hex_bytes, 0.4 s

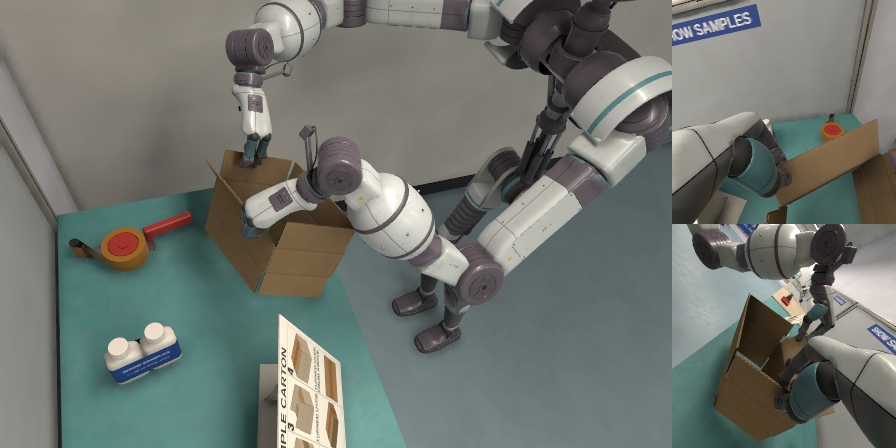R -117 848 828, -21 96 -17, 28 -10 -95, 0, tips 25 48 153, 35 66 154, 6 65 153. L -72 836 630, -19 94 29, 81 -1 58, 0, tips 21 -51 152, 25 -69 154, 5 -67 154. Base. Camera 1137, 9 79 61, 99 -11 0

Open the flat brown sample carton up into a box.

7F684181A85498E4E7FFF80080080080780F80C8008008006E86F28206837E885FFFF7F38097FF8028137F5800800800800800800
